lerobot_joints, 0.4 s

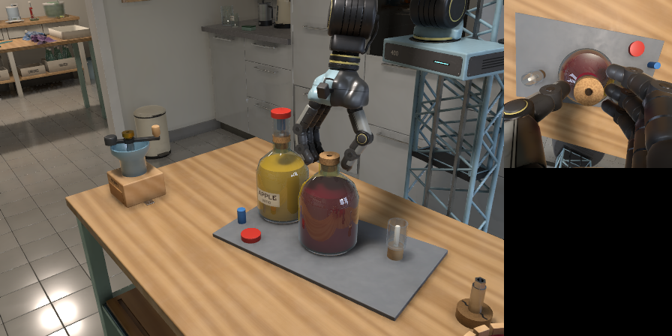R joints -12 50 32 84 141 -44 -62, 770 430 219, 21 9 -97, 50 -87 3, 51, tips 0 -38 176, 30 34 178, 0 36 178, -30 34 178. Torso joints 591. Camera 1283 1159 600, -38 -83 -42, -90 43 -5
{"j1.pos": -12.0, "j2.pos": 49.7, "j3.pos": 31.7, "j4.pos": 84.1, "j5.pos": 141.4, "j6.pos": -43.5, "j7.pos": -62.1, "grip.pos": 33, "thumb_x.pos": 0.0, "thumb_y.pos": -38.5, "thumb_z.pos": 175.9, "index_x.pos": 30.3, "index_y.pos": 33.6, "index_z.pos": 177.8, "middle_x.pos": 0.0, "middle_y.pos": 35.6, "middle_z.pos": 178.1, "ring_x.pos": -30.3, "ring_y.pos": 33.6, "ring_z.pos": 177.8, "t1.pos": 590.5}

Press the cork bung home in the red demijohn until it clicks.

{"j1.pos": -11.7, "j2.pos": 49.1, "j3.pos": 32.3, "j4.pos": 83.9, "j5.pos": 141.7, "j6.pos": -44.5, "j7.pos": -62.5, "grip.pos": 32, "thumb_x.pos": 0.0, "thumb_y.pos": -37.4, "thumb_z.pos": 175.7, "index_x.pos": 30.3, "index_y.pos": 33.9, "index_z.pos": 177.8, "middle_x.pos": 0.0, "middle_y.pos": 34.6, "middle_z.pos": 178.0, "ring_x.pos": -30.3, "ring_y.pos": 33.9, "ring_z.pos": 177.8, "t1.pos": 590.6}
